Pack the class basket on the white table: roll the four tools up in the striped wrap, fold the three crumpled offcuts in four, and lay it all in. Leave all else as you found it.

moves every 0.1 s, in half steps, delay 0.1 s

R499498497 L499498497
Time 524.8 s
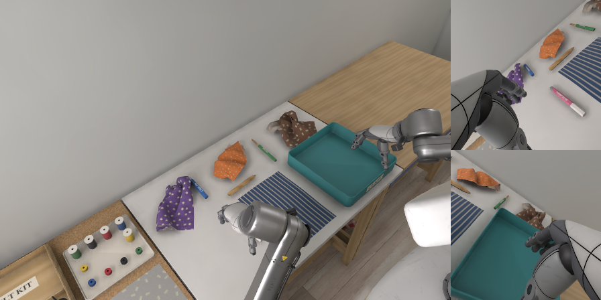C544 R609700443500600500447500585104t509490633i525612635m507613635r489613631e697627378 L502701374500600500553500415104t509510633i525388635m506387635r489387631e494711295

B502497501
B508488504
B517477508
B525466512
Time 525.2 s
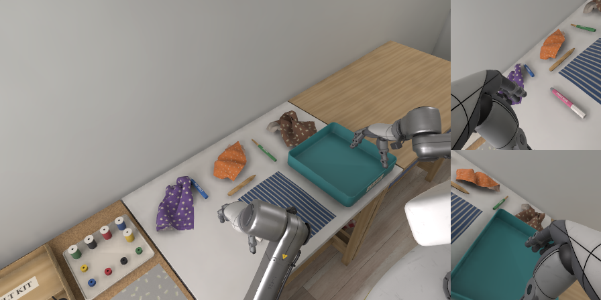C544 R609699448500600500446500584104t509490633i525612635m507613635r489613631e698627385 L502700378500600500554500416104t509510633i525388635m506387635r489387631e496711300

L503502508 B531458515
R503502503 B535452518
B537450518
B537451518
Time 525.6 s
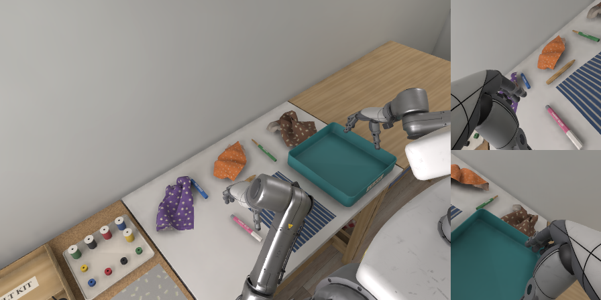C544 R610700473500600500442500581104t509490633i525612635m507613635r489613631e701627413 L507701398500600499558500419104t509510633i525388635m506387635r489387631e503711318

B534455517
B529461515
B522469511
B514480507
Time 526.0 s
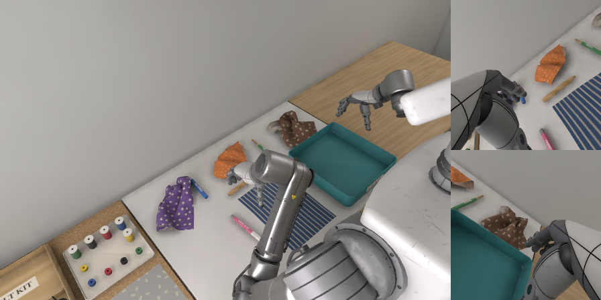C544 R609700496500600499438500578104t509490633i525612635m507613635r489613631e703627438 L509701416500600499562499422104t509510633i525388635m506387635r489387631e509711334

B506491503
hold
hold
hold
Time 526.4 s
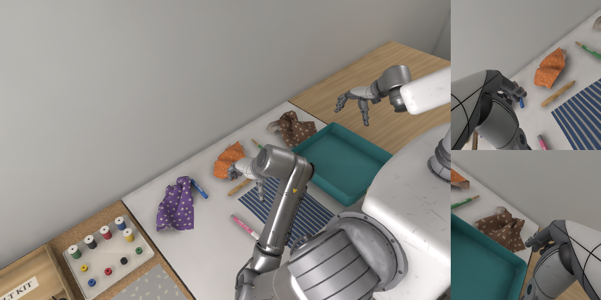C544 R608699495500600500438500578104t509490633i525612635m507613635r489613631e703626441 L509700415500600500562500422104t509510633i525388635m506387635r489387631e510711336

hold
hold
hold
hold
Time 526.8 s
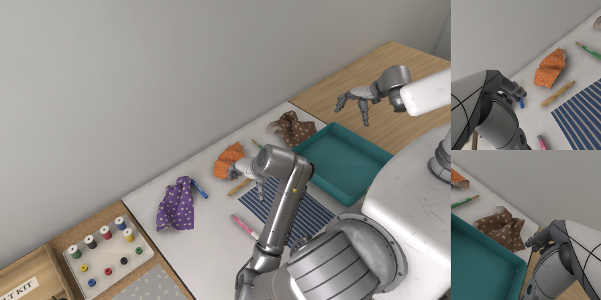C544 R609700497500600500438500578104t509490633i525612635m507613635r489613631e703627441 L510701417500600499562500422104t509510633i525388635m506387635r489387631e510711337

hold
hold
hold
E507505
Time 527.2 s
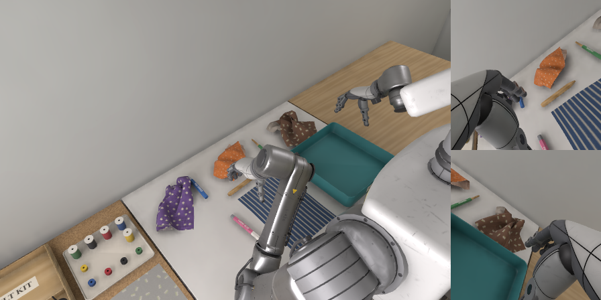C544 R609700496500600500438500578104t509490633i525612635m507613635r489613631e703627441 L509701416500600500562500422104t509510633i525388635m506387635r489387631e510711336

E525518
E543531
E547535
E534525
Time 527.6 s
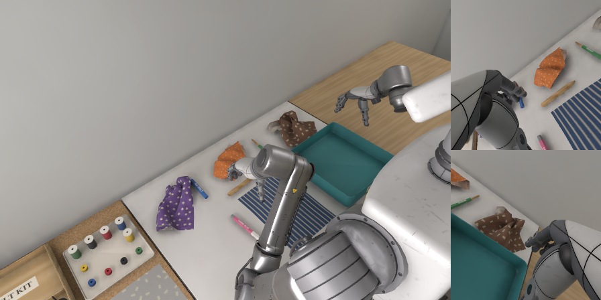C544 R609700496500600500438500578104t509490633i525612635m507613635r489613631e703627441 L509701416500600500562500422104t509510633i525388635m506387635r489387631e510711337

hold
hold
hold
hold
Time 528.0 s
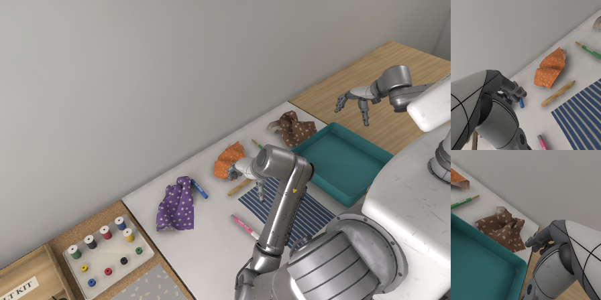C544 R609700496500600500438500578104t509490633i525612635m507613635r489613631e703627441 L509701416500600499562500422104t509510633i525388635m506387635r489387631e510711336

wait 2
L500500497500502500500t500498501i500502501m500502500r500502500
L499502494500506500500t501494501i500506501m500506500r500506500
L497508490500514500500t501491500i500509500m500509500r500509500e471498479
L496512489500522500500t502490500i500508499m500511500r500511500e446492468
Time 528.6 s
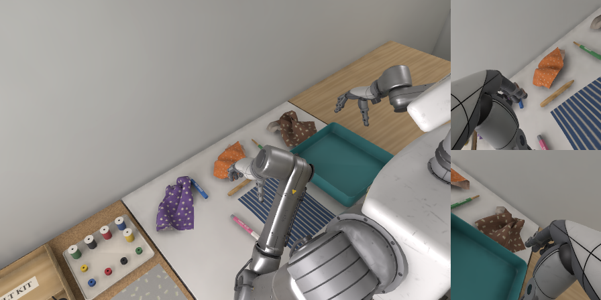C544 R609700496500600500438500578104t509490633i525612635m507613635r489613631e703627441 L509702416499600499556500417090t510502634i525397637m506395635r489394631e507711334

L494516488501528498500t502490500m500511500r500511500e450494460
L496518486501532498500t502490500i500505499m500511500r500511500
L497520485501534498500t502489500i500507500m500511500r500511500
L496520486500534500500t502489500i500510500m500511500r500511500
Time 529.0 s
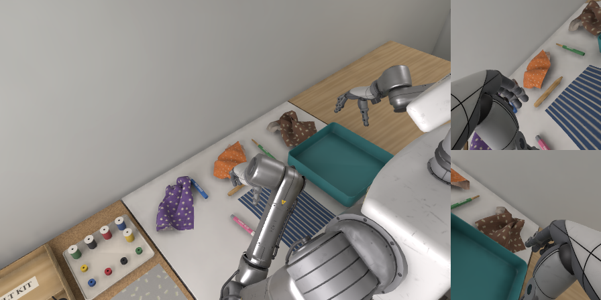C544 R609700496500600500438500578104t509490633i525612635m507613635r489613631e703627441 L508706413500600499535499407067t512490634i525404635m506409635r489408631e499710326

L496520486500534500500t502489500i500511500m500511500r500511500
L494520485501534498500t502490500i500511500m500511500r500511500
L494520485501532498500t501491500i500511500m500511500r500511500
L496520486501532498500t501491500i500511500m500505500r500505500
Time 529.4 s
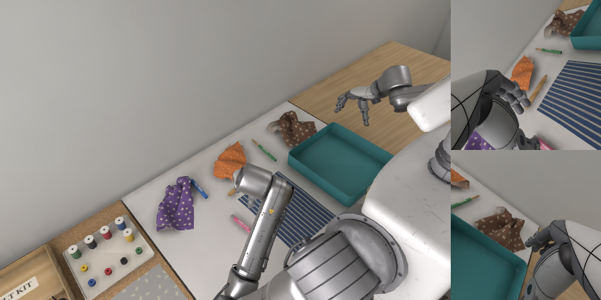C544 R609700496500600500438500578104t509490633i525612635m507613635r489613631e703627441 L507710411500600499514499401044t514479634i525416635m506421635r489420631e492709317

L494518488501534498500t500497500i500510500m500505500r500505500
L494518488501534498500t500498500i500504500m500503500r500503500
L494520485500532500500t500501500m500501500
L494520485500532500500t501491498i500504499m500502499
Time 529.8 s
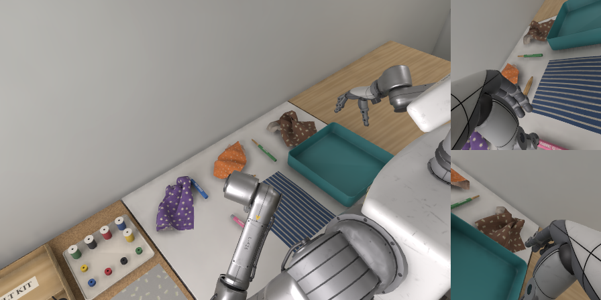C544 R609700496500600500438500578104t509490633i525612635m507613635r489613631e703627441 L506715409500600499487499401034t514475634i525424635m506425635r489426631e486706310

L494520485501534498500t500500501i500501500m500501500
L496520486501534498500t500499500
L496520486501532498500t500491498i500505499m500504499
L494520488501532498500t500499500i500500501m501500500
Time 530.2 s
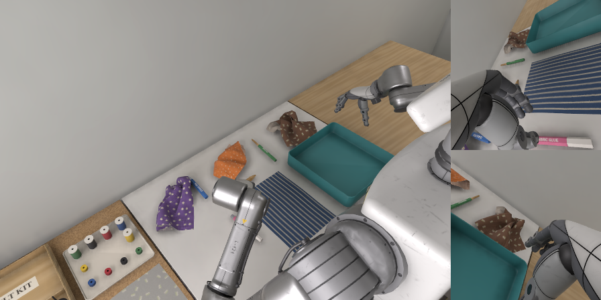C544 R609700496500600500438500578104t509490633i525612635m507613635r489613631e703627441 L506719407500600500465500406028t515471634i525427635m506427635r489426631e479701305

L494522488500534500500m500499500
L497524490500534500500i500497501
L498530493501532498500t499503501
L498536493501532498500
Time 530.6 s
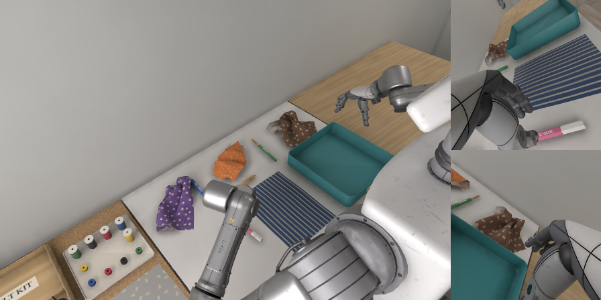C544 R609700496500600500438500578104t509490633i525612635m507613635r489613631e703627441 L505725405500600500443500418029t515472634i525426636m506426635r489426631e473697303

L498536496500530500500t500501500
L498532499500526500500
L500524497500518500500
L500512497500510500500
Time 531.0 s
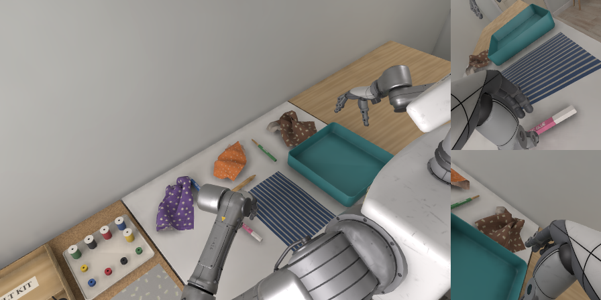C544 R609700496500600500438500578104t509490633i525612635m507613635r489613631e703627441 L505732405500600500428500430030t515472634i525426636m506426635r489426631e470694304

L500504497
hold
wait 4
L501498496
hold
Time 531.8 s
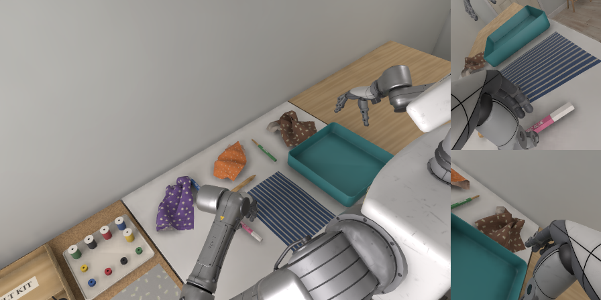C544 R609700496500600500438500578104t509490633i525612635m507613635r489613631e703627441 L505733405500600500428500431030t515472634i525426636m506426635r489426631e470694305

hold
L500498497
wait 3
L500502497
L500508497
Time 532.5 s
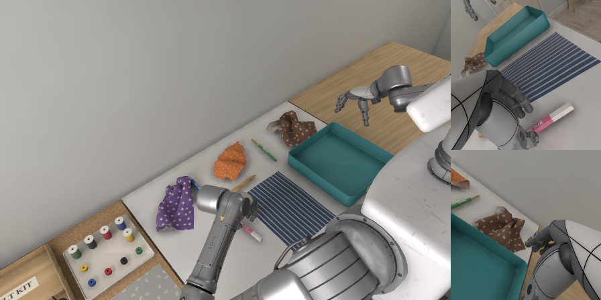C544 R609700496500600500438500578104t509490633i525612635m507613635r489613631e703627441 L505733405500600500428500431030t515472634i525426636m506426635r489426631e470694304

L501512498
L501516498
L502520497
L501520496
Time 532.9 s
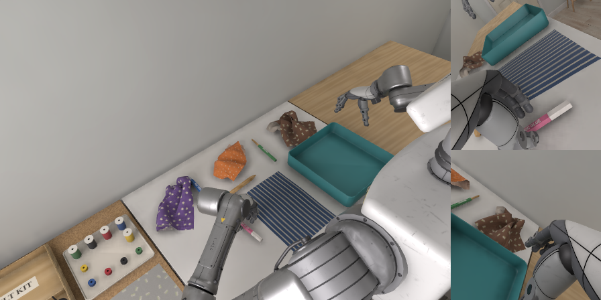C544 R609700496500600500438500578104t509490633i525612635m507613635r489613631e703627441 L505736405500600500428500431030t515472634i525426636m506426635r489426631e471695304

L500514497
L500508497
L500504497
hold
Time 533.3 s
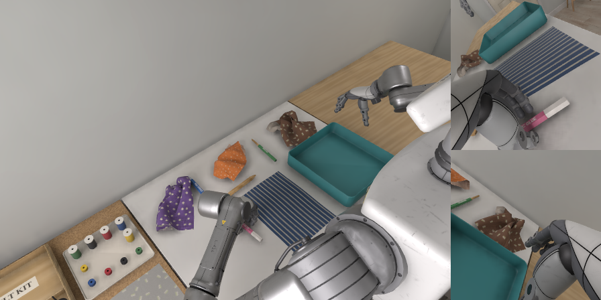C544 R609700496500600500438500578104t509490633i525612635m507613635r489613631e703627441 L505739405500600500428500431030t515472634i525426636m506426635r489426631e472696304

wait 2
Lt501496500i500504500m500503500r500503500
Lt501495500i500506500m500504500r500505500
Lt501495500i500506500m500504500r500505500
Lt501496500i500506500m500505500r500505500
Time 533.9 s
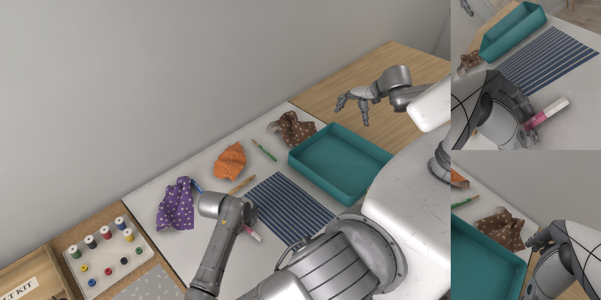C544 R609700496500600500438500578104t509490633i525612635m507613635r489613631e703627441 L505739405500600500428500431023t515469634i525431636m506429635r489429631e472696304

Lt501496500i500506500m500504500r500505500
Lt501496500i500506499m500505500r500505500
Lt501496500i500507499m500505500r500505500
Lt501496500i500506500m500505500r500505500
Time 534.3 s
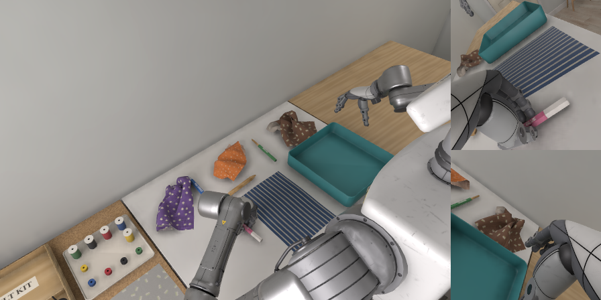C544 R609700496500600500438500578104t509490633i525612635m507613635r489613631e703627441 L505739405500600500428500431012t516464634i525437635m506434635r489435631e472696304

Lt500501500i500499500m500505500r500505500
Li500499500m500505500r500505500
Lm500502500r500505500
Lt501493498i499506499m500500499r500505500
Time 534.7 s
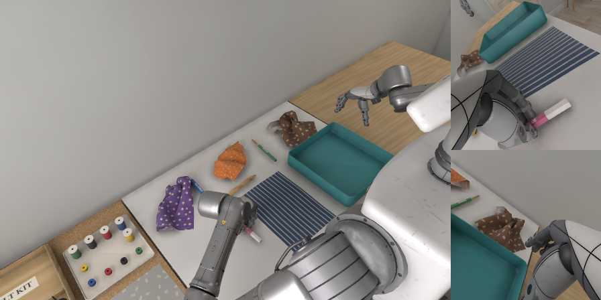C544 R609700496500600500438500578104t509490633i525612635m507613635r489613631e703627441 L505739405500600500428500431011t516466635i525438636m506440636r489441631e472696304

Lt501489497i499508498r500503500
Lr500501499
Lt501490498i499505499m500501500r500502499
Lt501491498
Lt501492498i499505498r500502499
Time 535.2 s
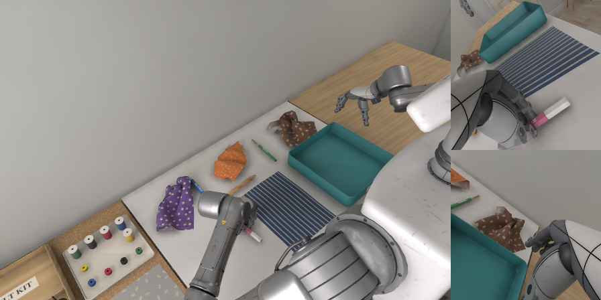C544 R609700496500600500438500578104t509490633i525612635m507613635r489613631e703627441 L505739405500600500428500431007t516464634i525440636m506440635r489443631e472696304

Lt501492498
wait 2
L501498498
L501494498
L500488497
L500482497
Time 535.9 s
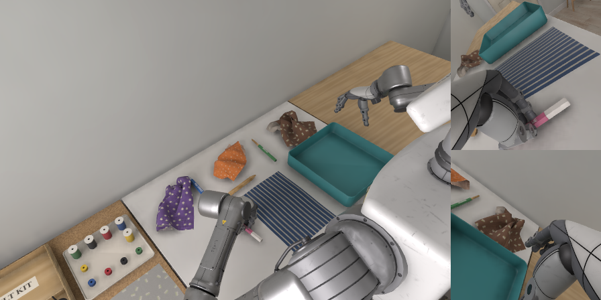C544 R609700496500600500438500578104t509490633i525612635m507613635r489613631e703627441 L505738405500600500428500431004t517461634i525442635m506440635r489444631e471695304

L501478498501498498500t500495499i500504499
L507476501501494498500t500497499
L513474503500488500500t500496499i500503499m500501499
L523474506500480500500t500502502i500500501m500502501r500500501
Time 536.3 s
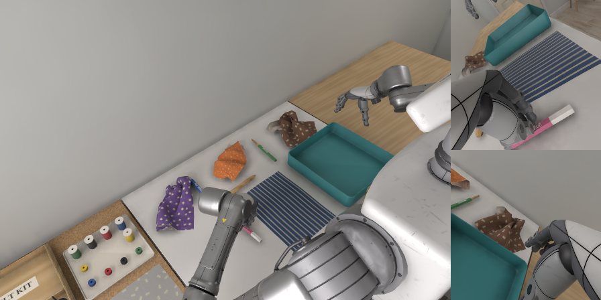C544 R609700496500600500438500578104t509490633i525612635m507613635r489613631e703627441 L506733405500600500431500428000t518456633i525444634m506440635r489445631e472695304

L531474506500472500500t500500502i500501501m500504501
L535476507500468500500t500499502
L535482507500466500500t500499500m500501500
L532490508500468500500t501493498i499504499m500502499e557540509
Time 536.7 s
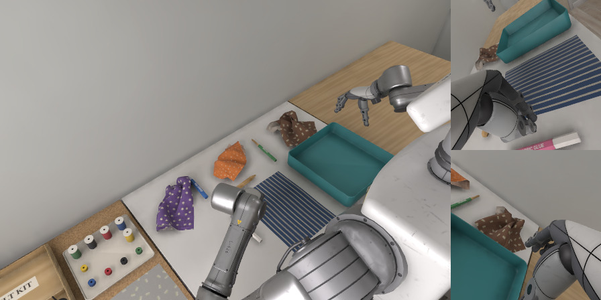C544 R609700496500600500438500578104t509490633i525612635m507613635r489613631e703627441 L513728407501600500449500414000t517457635i525444636m506444636r489445632e479702305

L520494503502480501500t501491497i499505498m500503499e538526507
Lt501490497i499506498e515510504
Lt500496499i499503499m500501500
L500498497500500500500
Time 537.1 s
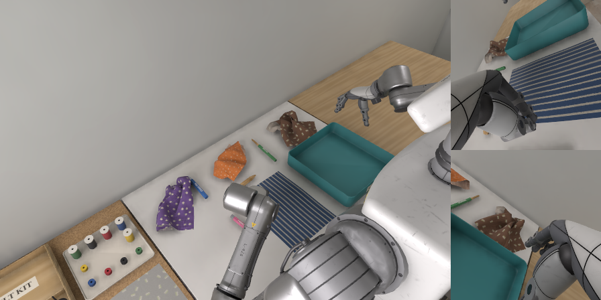C544 R609700496500600500438500578104t509490633i525612635m507613635r489613631e703627441 L516728408500600500457500410000t518455634i525445636m506445635r489445632e485705306

L500498497t500497499i499503499
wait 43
Li499502499
Lt499504501i501492502m500503496r500501499
Lt496520503i500475504m499512481r500511489
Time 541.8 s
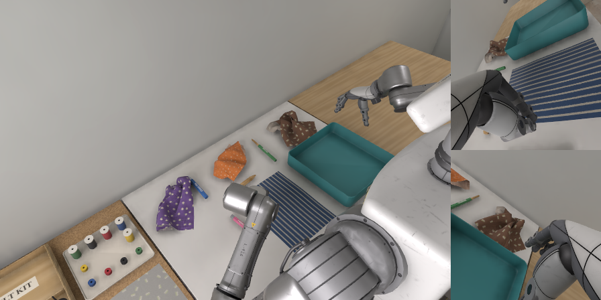C544 R609700496500600500438500578104t509490633i525612635m507613635r489613631e703627441 L516728408500600500457500410000t518455634i525444636m506445635r489445632e484705306

Lt493541502i496458502m499513462r500519467
Lt493545498i494458498m500506457r501513450
Lt495532497i492469495m501497467r500500454
Lt497519495i494482495
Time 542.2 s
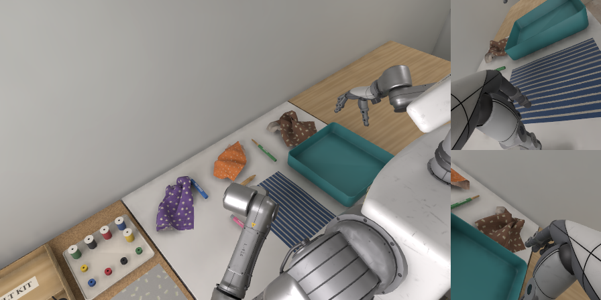C544 R609700496500600500438500578104t509490633i525612635m507613635r489613631e703627441 L516728408500600500457500410052t511497636i521401638m506458592r489463589e484705306

Lt499509498m501498495r500496491
Lm500498497r500499497
Lt500498500i499500500
Lt501493500i500504500m500499498
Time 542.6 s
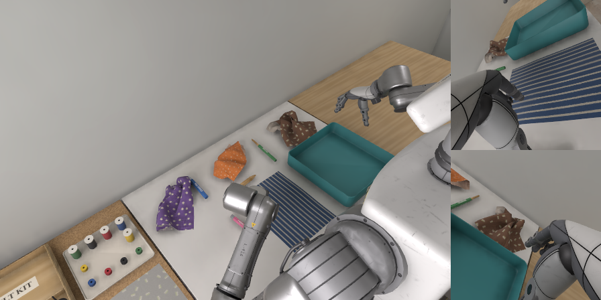C544 R609700496500600500438500578104t509490633i525612635m507613635r489613631e703627441 L516728408500600500457500410072t509510633i516391635m506454581r489457572e484705306

Lt502490500i500507500
Lt501490500i500510500
Lt502490500i500510500
Lt502489496i500510496
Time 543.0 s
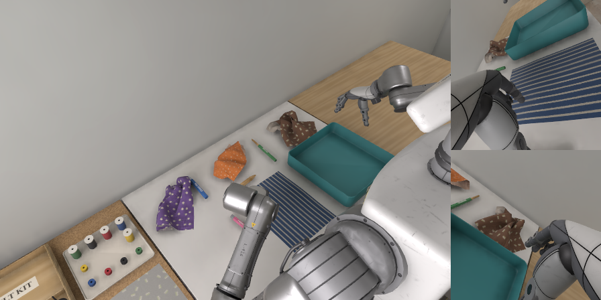C544 R609700496500600500438500578104t509490633i525612635m507613635r489613631e703627441 L516728408500600500457500410053t511497634i516402636m507453580r489457571e484705306

Lt502489493i500511493
Lt503489490i500510490
Lt502490492i500510492
Lt502490495i501509495
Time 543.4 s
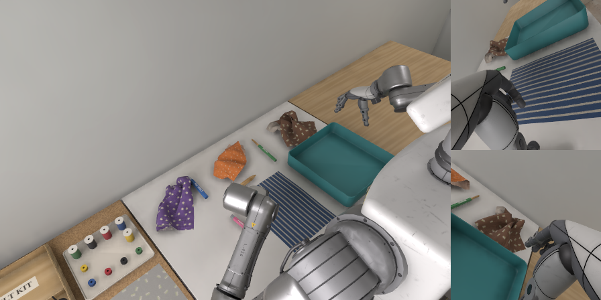C544 R609700496500600500438500578104t509490633i525612635m507613635r489613631e703627441 L516728408500600500457500410034t514484625i516415627m507453580r489457571e484705306

Lt501492498i501510498
Li501506499
Li501505500
Lt500497500i500503500
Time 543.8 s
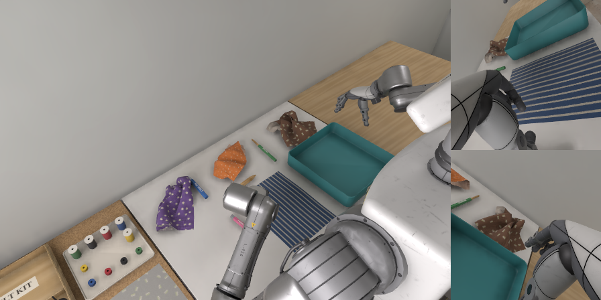C544 R609700496500600500438500578104t509490633i525612635m507613635r489613631e703627441 L516728408500600500457500410020t515475622i517425624m507453580r489457571e484705306

Lt501496500i500503500
Lt499501500i500504499
Lt500498499i501506498m500500497r500499497
Lt500499500i500501500m500499500r500499500
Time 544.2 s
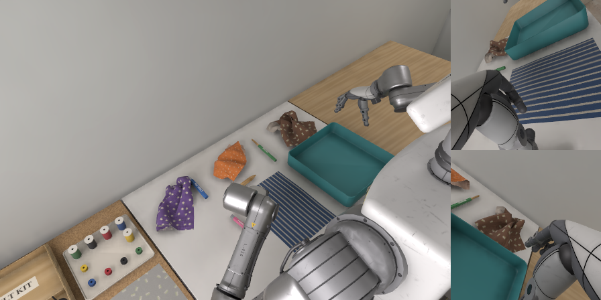C544 R609700496500600500438500578104t509490633i525612635m507613635r489613631e703627441 L516728408500600500457500410016t516473622i518430623m507453579r489457570e484705306

Lt500496500i500501500
L497500498500502500500t500498500i499497501m500500502r500500502
L494502495500504500500t500499500
L487504494500508500500
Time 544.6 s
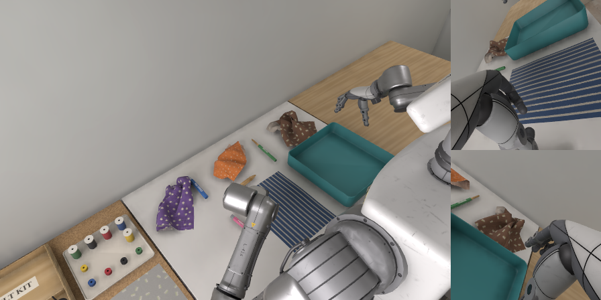C544 R609700496500600500438500578104t509490633i525612635m507613635r489613631e703627441 L516728408500600500456500410013t516470622i518429623m507453580r489456571e484705306

L482504494500512500500
L478506493500516500500
L476506491501518498500
L475506490501518498500
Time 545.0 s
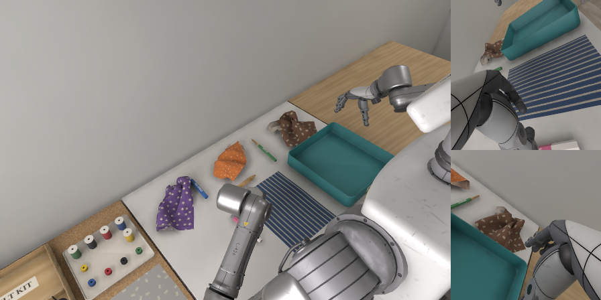C544 R609700496500600500438500578104t509490633i525612635m507613635r489613631e703627441 L511729407500600500446500416014t516470622i518428624m507453580r489456571e478701304

L475506490500518500500
L476508491500516500500
L478508493500516500500
L484508495500514500500
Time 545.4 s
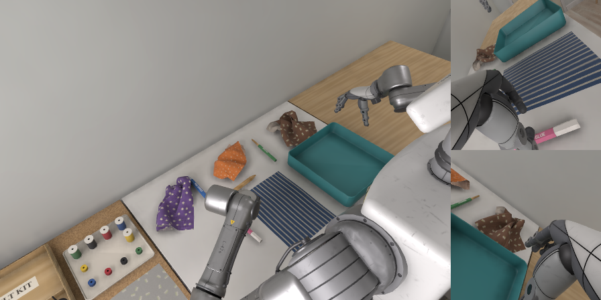C544 R609700496500600500438500578104t509490633i525612635m507613635r489613631e703627441 L507731406500600500437500422014t516470622i518428624m507453580r489456571e472696303

L489508494500510500500
L495510496500508500500
L498510496500506500500
L500510497500506500500
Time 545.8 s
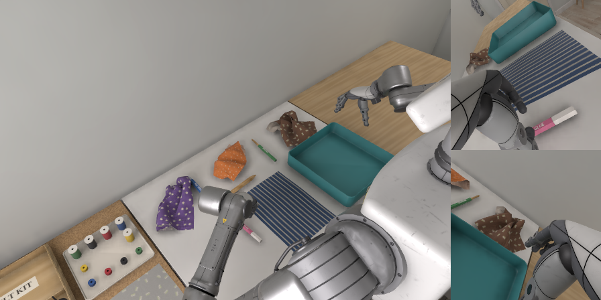C544 R609700496500600500438500578104t509490633i525612635m507613635r489613631e703627441 L505733405500600500431500427014t516470622i518428624m507453580r489456571e471695304

L500510497501506498500
L500510497501506498500
L500508497500504500500
L501504498
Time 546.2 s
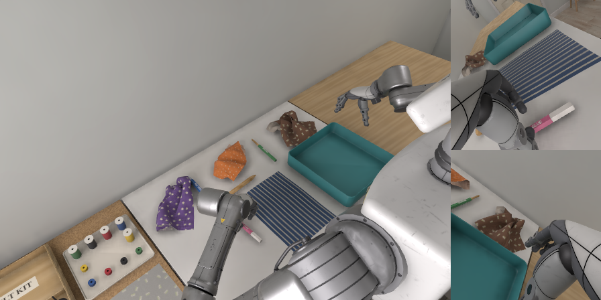C544 R609700496500600500438500578104t509490633i525612635m507613635r489613631e703627441 L505736405501600500428500430014t516470622i518428624m507453580r489456571e470695304

L501502498
hold
hold
hold
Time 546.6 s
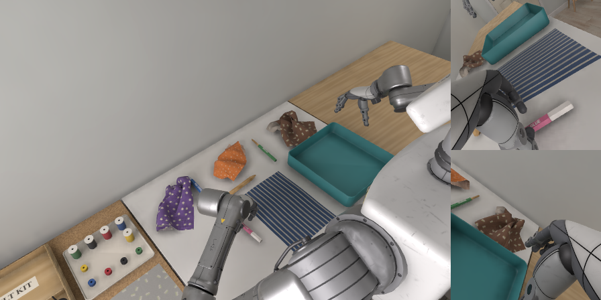C544 R609700496500600500438500578104t509490633i525612635m507613635r489613631e703627441 L505736405500600500428500430014t516470622i518428624m507453580r489456571e471695304

L498500499
L498502499
L500506497
L500512497
L500516497
